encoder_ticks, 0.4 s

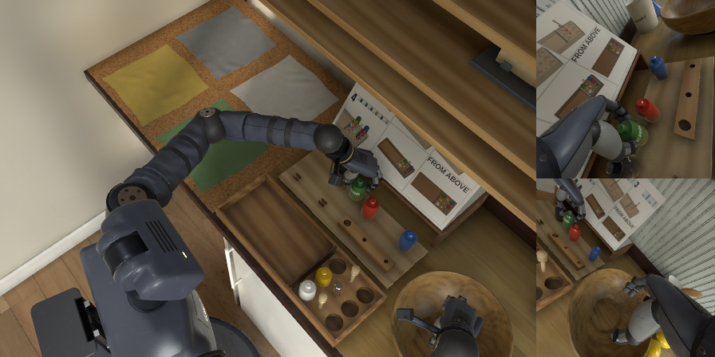R joints 83 60 -62 98 -95 76 -172, 574 -275 203, 0 0 -100, 87 50 0, 69, tips 15 5 124, 24 89 125, 6 89 126, -10 40 66, -21 39 59. L joints 73 38 -66 87 65 -66 17, 646 147 86, 1 0 -100, -87 48 0, 36, tips 15 -21 124, 24 -71 125, 6 -72 125, -10 -41 57, -21 -40 52. Torso joints 703. Base. Camera 113 -374 1332, 22 45 -87, 90 -44 0
2993,2726,1344,3167,965,2908,86,69,15,5,124,24,89,125,6,89,126,-10,40,66,-21,39,59,2879,2478,1292,3041,2786,1295,2245,36,15,-21,124,24,-71,125,6,-72,125,-10,-41,57,-21,-40,52,703,0,0,2048

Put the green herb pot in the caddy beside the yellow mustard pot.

2992,2727,1344,3168,965,2908,86,70,15,5,124,24,88,125,6,89,126,-10,40,65,-21,39,59,2923,2476,1312,3071,2807,1232,2268,20,16,-38,120,23,-63,123,5,-64,122,-11,-43,56,-22,-42,51,703,0,0,2048
